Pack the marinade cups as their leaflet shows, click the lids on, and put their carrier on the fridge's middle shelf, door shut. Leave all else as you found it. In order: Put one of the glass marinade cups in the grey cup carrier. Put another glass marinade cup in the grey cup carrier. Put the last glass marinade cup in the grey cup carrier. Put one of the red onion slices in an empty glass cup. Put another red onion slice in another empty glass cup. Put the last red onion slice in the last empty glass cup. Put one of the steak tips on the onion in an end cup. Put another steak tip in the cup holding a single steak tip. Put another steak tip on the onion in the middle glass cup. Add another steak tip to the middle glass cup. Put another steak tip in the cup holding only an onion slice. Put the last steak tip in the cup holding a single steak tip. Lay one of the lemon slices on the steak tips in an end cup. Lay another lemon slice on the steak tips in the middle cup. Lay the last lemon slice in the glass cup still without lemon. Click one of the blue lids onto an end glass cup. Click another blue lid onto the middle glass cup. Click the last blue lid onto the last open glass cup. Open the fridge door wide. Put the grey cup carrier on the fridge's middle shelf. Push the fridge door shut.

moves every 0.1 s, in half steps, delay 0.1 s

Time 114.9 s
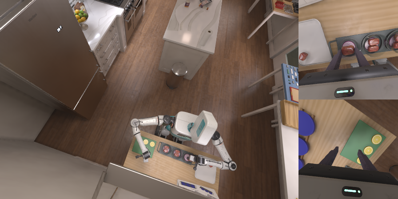C567 R516877242499600500495500600080e489806312 L643883229500600499406501534053e717824219

hold
hold
L500518500
L500538500
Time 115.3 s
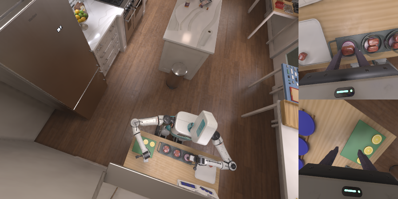C567 R516877242499600500495500600080e489806312 L643883229500600500406500534053e717824219

L500548500
L500550500500500500500
L500548500
L500542500
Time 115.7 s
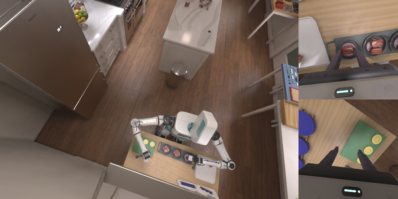C567 R516877242499600500495500600080e489806312 L643893229500600500406500534053e718829220

L500532500
L500524500500500500510
L500514500500500500509
hold
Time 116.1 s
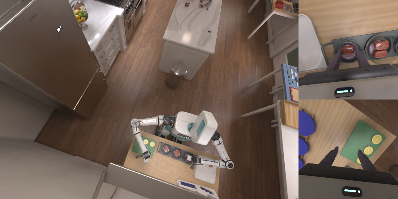C567 R516877242499600500495500600080e489806312 L643901229500600500406500534053e718832221

hold
hold
hold
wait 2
L500470500
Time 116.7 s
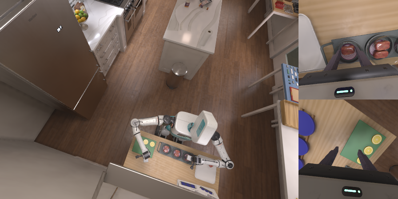C567 R516877242499600500495500600080e489806312 L643901229500600500406500534062e718832222

L502440499
L506426498500498500500
L516424497500494500510
L545440489500484500500e547456517
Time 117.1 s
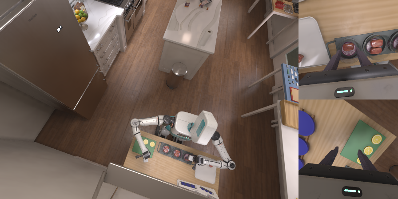C567 R516877242499600500495500600080e489806312 L644888229500600500405500533062e718828220

L574464482502474499500
L593484476502468499500
L601496474500466500500
L603500475499464498500
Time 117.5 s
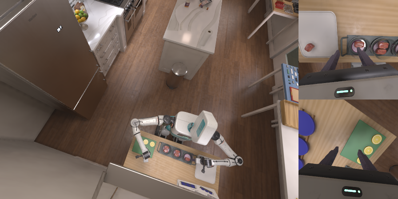C567 R516877242500600500495500600080e489806312 L661881225499600500401499513072e733820229

L603500475499464498500
L604500472500466500500
L604500472500466500500
L603500473499466498500
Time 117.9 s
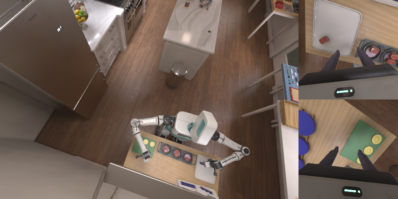C567 R516877242500600500495500600080e489806312 L684881219499600500401499486072e750813250

L601504474501466498500
L599516474499470498500
L593532476499474498500
L571544480500482500500
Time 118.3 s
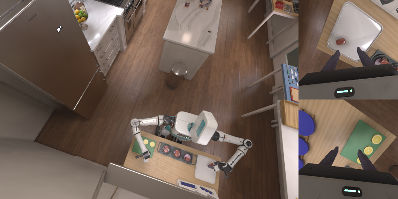C567 R516877242500600500495500600080e489806312 L706884213500600500407500463072e757806266

L548548487500490500500
L525530494
hold
hold
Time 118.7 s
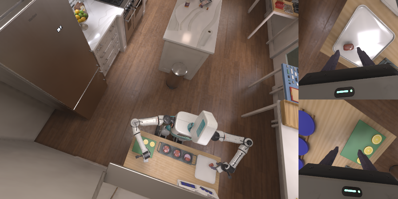C567 R516877242499600500495500600080e489806312 L715891211499600500410499456072e757804270

hold
hold
L500522494499498498500
L501544489
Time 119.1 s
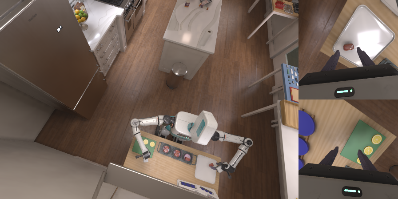C567 R516877242499600500495500600080e489806312 L715892211500600500410500456072e757804270

L501550489500498500500
L502544493
L500540500
L500534500
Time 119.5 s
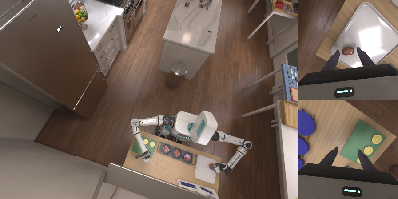C567 R516877242499600500495500600080e489806312 L715902209500600500411500455072e756806266

L500522500
hold
hold
L500498500500500500478
hold
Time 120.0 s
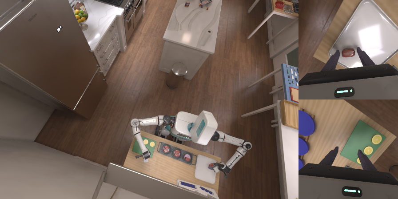C567 R516877242499600500495500600080e489806312 L715906209500600500411500455072e756807264

hold
hold
hold
hold
L500496500
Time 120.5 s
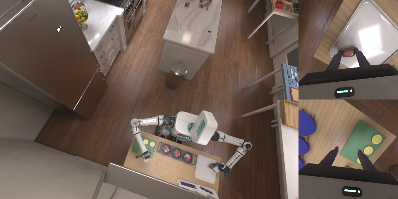C567 R516877242499600500495500600080e489806312 L715906209500600500411500455053e756807264

L500472500
L498446501
L490428503500502500500
L481424508500506500500e505498515
